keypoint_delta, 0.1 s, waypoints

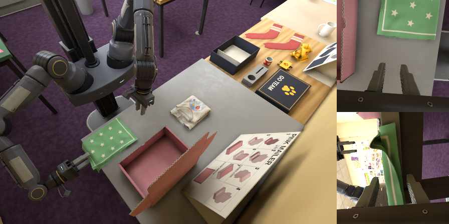R -368 839 285, 72 11 68, -8 99 -7, 48. L -119 692 465, -17 97 -16, -68 0 73, 26. Base. Camera 832, 1 83 55, 100 -2 0

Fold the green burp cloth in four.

R501496501500517500502485501 L499500499501501501501501501 B500500500
